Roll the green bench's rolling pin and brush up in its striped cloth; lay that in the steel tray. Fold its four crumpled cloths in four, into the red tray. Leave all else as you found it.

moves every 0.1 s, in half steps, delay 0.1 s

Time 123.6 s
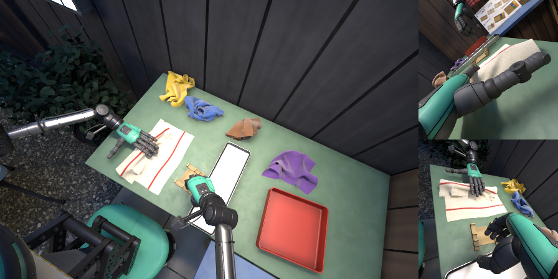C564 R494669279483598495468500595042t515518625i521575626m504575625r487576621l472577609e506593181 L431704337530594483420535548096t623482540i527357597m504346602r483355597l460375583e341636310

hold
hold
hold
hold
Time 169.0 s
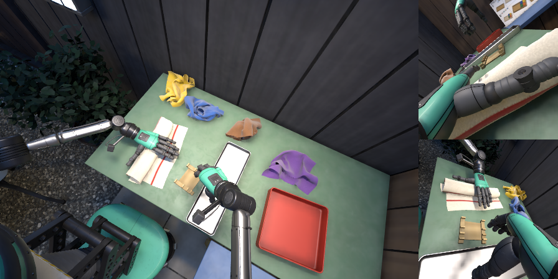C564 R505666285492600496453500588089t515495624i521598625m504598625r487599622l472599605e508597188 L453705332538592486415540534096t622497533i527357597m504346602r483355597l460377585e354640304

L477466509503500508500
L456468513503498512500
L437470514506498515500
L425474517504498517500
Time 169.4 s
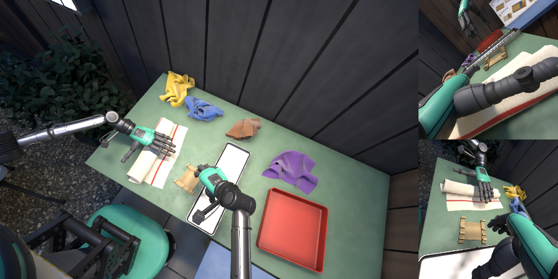C564 R505666285492600496453500588089t515495624i521598625m504598625r487599622l472599605e508596188 L448698333533594488413535534096t622497533i527357597m504346602r483355597l460377585e345639307

L426478516504498517500e434474521
L442488515503498515500
L460496513502500511500
L478504510
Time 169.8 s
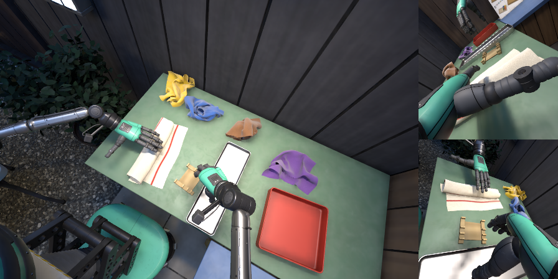C564 R505666285492600496453500588089t515495624i521598625m504598625r487599622l472599605e508596188 L433694337523597492409524533096t622497533i527357597m504346602r483355597l460377585e332635311

L487510506501500502500
L492514503
L497512502
hold
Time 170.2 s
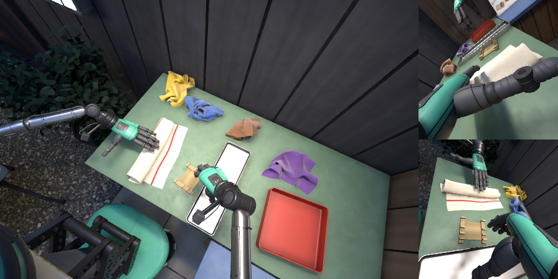C564 R505666285492600496453500588089t515495624i521598625m504598625r487599622l472599605e508596188 L430696338520598493408521534096t622497533i527357597m504346602r483355597l460377585e330634311

hold
hold
L499502498
L500506500
L500510500
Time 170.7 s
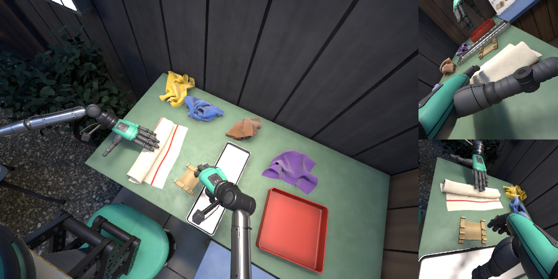C564 R505666285492600496453500588089t515495624i521598625m504598625r487599622l472599605e508596188 L430697339520598493408521533096t622497533i527357597m504346602r483355597l460377585e331635311

L500510500
L500510500
L498510501
L497512499501500502500
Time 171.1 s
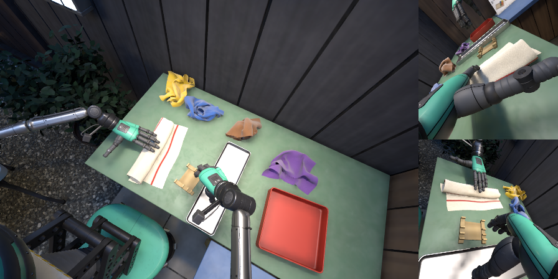C564 R505666285492600496453500588089t515495624i521598625m504598625r487599622l472599605e508596188 L430699339521598493408522534096t622497533i527356596m504346602r483354596l460377585e332635310

L500500500500500500500
hold
L498498501
hold
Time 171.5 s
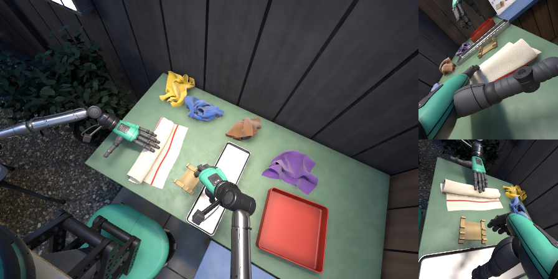C564 R505666285492600496453500588089t515495624i521598625m504598625r487599622l472599605e508596188 L430699339521597493408522533096t622497533i527356596m504346602r483354596l460377585e332636310

L500500500501500502500
L500500500
hold
hold
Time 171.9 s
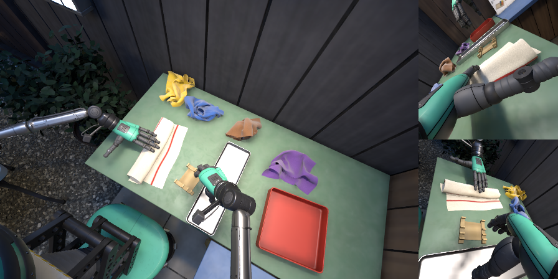C564 R505666285492600496453500588089t515495624i521598625m504598625r487599622l472599605e508596188 L430699339521598493408522534096t622497533i527356596m504346602r483354596l460377585e332636310

L499502498
L503504498
L508506497
L511508495
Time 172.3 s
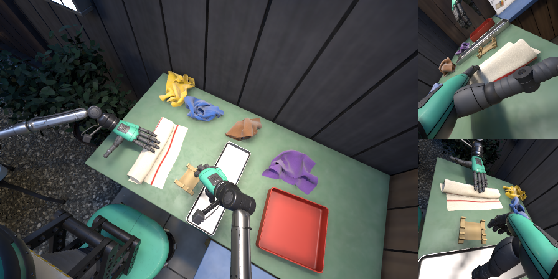C564 R505666285492600496453500588089t515495624i521598625m504598625r487599622l472599605e508596188 L430699338521598493408522534096t622497533i527356596m504346602r483354596l460377585e332636310

L515506494500502500500
L519506492499502498500
L520508491
L520508491499500498500
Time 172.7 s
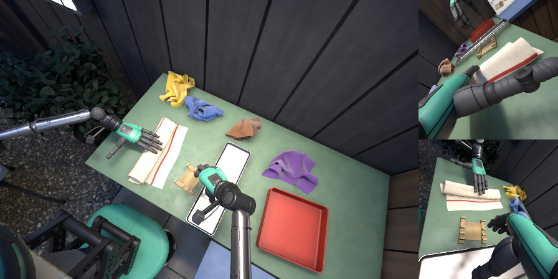C564 R505666285492600496453500588089t515495624i521598625m504598625r487599622l472599605e508596188 L433700337522597493409523534096t622497533i527356596m504346602r483354596l460376584e335637309

L519506492
L520506494499500498500
L522508493
L522508493
